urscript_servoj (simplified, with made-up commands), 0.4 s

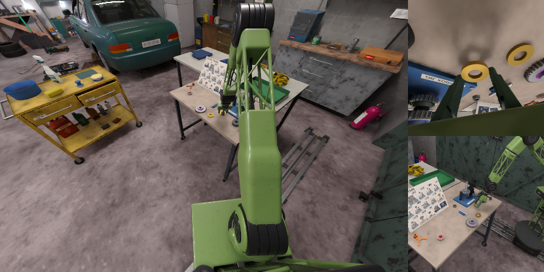R joints 5 49 111 -2 -3 1, 905 -69 37, 39 -3 -92, 7 100 0, 52. Torso joints 676. Base. Camera 17 187 793, 64 -7 -76, -11 -99 0
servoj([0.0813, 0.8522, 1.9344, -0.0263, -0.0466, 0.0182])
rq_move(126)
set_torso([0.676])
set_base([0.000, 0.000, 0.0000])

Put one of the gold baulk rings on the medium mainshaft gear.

servoj([0.1318, 0.7699, 1.8736, 0.0866, 0.1054, -0.1250])
rq_move(156)
set_base([0.000, 0.000, 0.0001])
